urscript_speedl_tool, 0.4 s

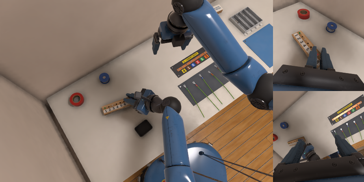R 116 604 389, -5 100 3, 98 4 20, 94. L -35 825 271, -71 61 34, 44 1 90, 15. Camera 876, 0 94 35, 100 0 0

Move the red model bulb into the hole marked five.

speedl(in_tool([0.000, 0.000, 0.000, 0.00, 0.00, 0.00]), a=5) # right
rq_move(0) # right
speedl(in_tool([-0.013, 0.002, 0.027, 0.00, 0.00, 0.00]), a=5) # left
rq_move(215) # left
